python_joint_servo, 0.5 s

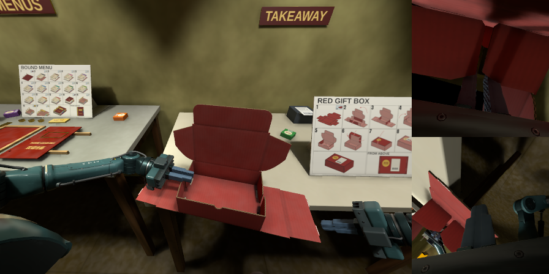R joints 70 77 -93 107 -51 43 -141, 419 -240 8, 18 73 -66, -52 -49 -70, 0. L joints 50 68 -76 98 -10 55 -112, 422 176 71, 9 -99 -9, 100 8 2, 11. Torso joints 307. Base. Head 17 34. Camera 114 25 454, 80 24 -56, 29 -96 0
right.servo_j([1.226, 1.340, -1.625, 1.867, -0.887, 0.747, -2.464])
right.gripper.move(0.000)
left.servo_j([0.876, 1.189, -1.319, 1.705, -0.168, 0.953, -1.959])
left.gripper.move(0.011)
torso.move(0.307)
base.move(0.000, 0.000, 0.000)
head.move(0.293, 0.591)

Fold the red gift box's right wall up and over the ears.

right.servo_j([1.273, 1.253, -1.696, 1.899, -0.965, 0.653, -2.346])
left.servo_j([0.882, 1.195, -1.323, 1.717, -0.179, 0.954, -1.939])
